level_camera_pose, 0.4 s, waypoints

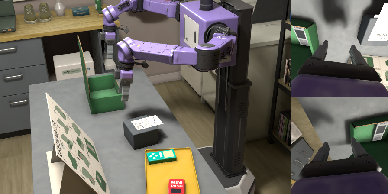R -229 754 1917, -13 99 -4, 25 -1 -97, 70. L -132 778 1497, -15 99 -3, 21 0 -98, 70. Base. Camera 923, -2 47 88, 100 5 0
R443689729487599496525499403070 L467694624485599497521500402070 B500500500

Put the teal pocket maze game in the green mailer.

R443689729487599496525499403069 L486694588485599497520500402070
